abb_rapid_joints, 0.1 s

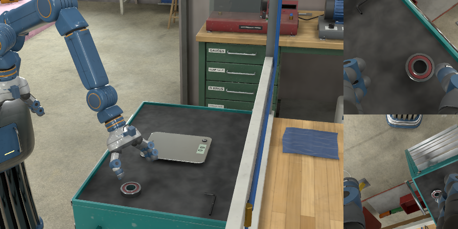R joints -24 33 -1 104 -23 53 -51, 440 -28 263, 0 0 -100, 0 100 0, 115, tips 0 -72 116, 15 70 117, -15 70 117. L joints -4 58 -18 92 8 -8 70, 641 223 79, 59 2 -80, -5 -100 -6, 95, tips 0 60 116, 16 -58 117, -15 -58 117. Torso joints 390. Camera 1549 -513 833, -64 62 -46, 71 70 -3
T_ROB_R: MoveAbsJ [-24.0,32.9,-0.6,104.2,-22.6,53.4,-51.2], vmax, fine, tool0;
T_ROB_R: g_MoveTo 114.6;
T_ROB_R: Set_thumb [0.0,-71.6,115.8];
T_ROB_R: Set_index [15.3,70.4,117.4];
T_ROB_R: Set_middle [-15.3,70.4,117.4];
T_ROB_L: MoveAbsJ [-3.7,57.9,-18.5,92.5,8.2,-7.5,70.2], vmax, fine, tool0;
T_ROB_L: g_MoveTo 94.8;
T_ROB_L: Set_thumb [0.0,59.5,116.1];
T_ROB_L: Set_index [15.5,-58.0,117.5];
T_ROB_L: Set_middle [-14.7,-57.8,117.5];
Set_torso [390.2];

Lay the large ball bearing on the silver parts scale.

T_ROB_R: MoveAbsJ [-24.1,33.0,-0.6,104.1,-22.6,53.4,-51.1], vmax, fine, tool0;
T_ROB_L: MoveAbsJ [-7.7,60.6,-20.0,92.2,9.2,-11.7,69.6], vmax, fine, tool0;
T_ROB_L: g_MoveTo 95.2;
T_ROB_L: Set_thumb [0.0,59.8,116.0];
T_ROB_L: Set_index [15.4,-58.0,117.5];
T_ROB_L: Set_middle [-14.8,-58.1,117.4];
